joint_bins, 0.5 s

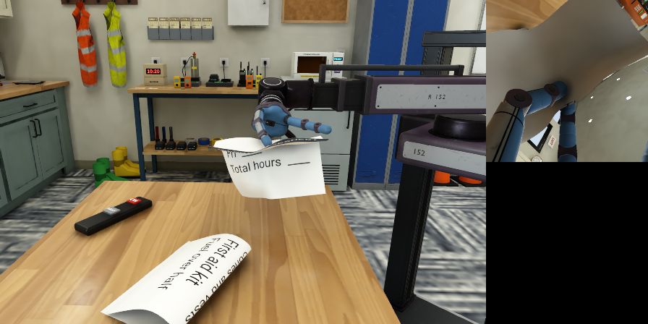R joints 41 45 45 73 -84 -104, 625 -184 1067, 70 65 -29, 2 38 92, 72, tips 0 -9 147, 99 57 126, -8 6 148. Torso joints 658. Camera 1148 289 1260, -65 -69 -31, -73 68 1

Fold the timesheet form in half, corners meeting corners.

128 128 128 131 128 128 125 128 128 128 128 128 128 128 128 128 110
